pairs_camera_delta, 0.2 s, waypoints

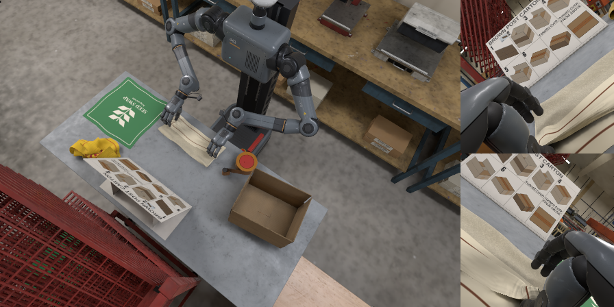R -312 -175 1458, -29 67 68, -52 49 -70, 44, tips 17 16 123, 26 78 125, 6 77 124, -15 78 121. L -84 -18 1402, -29 67 68, 51 -49 70, 45, tips 17 -16 124, 26 -78 125, 6 -78 125, -15 -77 122. Base. Camera 1299, 7 -42 -91

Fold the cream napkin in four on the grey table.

R: position x=+0 y=+0 z=-1 grip=+5 thumb thumb_x=+0 thumb_y=-5 thumb_z=+1 index index_x=+0 index_y=+1 index_z=+0 middle middle_x=+0 middle_y=+0 middle_z=+0 ring ring_x=+0 ring_y=+0 ring_z=+0 | L: position x=+0 y=+2 z=+0 grip=+1 thumb thumb_x=-1 thumb_y=+0 thumb_z=+0 index index_x=+0 index_y=+0 index_z=+0 middle middle_x=+0 middle_y=+0 middle_z=+0 ring ring_x=+0 ring_y=+0 ring_z=+0 | base forward=+0 left=+0 turn_left=+0.0
